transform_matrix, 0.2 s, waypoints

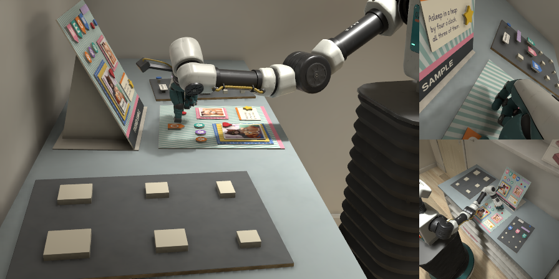R 618 -237 15, 0 1 -100, -16 -99 -1, 26, tips 17 19 107, 16 75 108, 6 44 74, -10 40 66, -21 39 60. Base. Camera 876 1026 506, -25 -89 -39, -97 25 4
matrix: 0.987 -0.162 0.005 0.618 -0.162 -0.987 0.009 -0.237 0.003 -0.010 -1.000 0.015; gripper: 0.026; thumb: 0.017 0.019 0.107; index: 0.016 0.075 0.108; middle: 0.006 0.044 0.074; ring: -0.010 0.040 0.066; little: -0.021 0.039 0.060
base: 0.000 0.000 0.000

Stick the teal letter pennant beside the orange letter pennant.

matrix: 0.998 -0.055 0.005 0.611 -0.055 -0.998 0.005 -0.255 0.005 -0.006 -1.000 0.033; thumb: 0.016 0.019 0.107
